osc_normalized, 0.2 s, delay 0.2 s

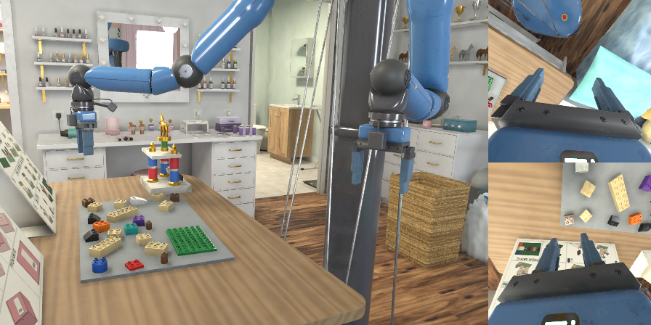R 451 -639 191, 0 0 -100, 19 98 0, 43. L 251 219 210, 0 0 -100, 0 100 0, 94. Base. Camera 1091 535 424, -75 -62 -20, -64 77 3

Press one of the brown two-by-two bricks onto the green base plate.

[-0.001, -0.001, -0.026, 0.000, 0.000, 0.000, 0.09, 0.000, -0.001, -0.020, 0.000, 0.000, 0.000, -1.00, 0.000, 0.000, 0.000]
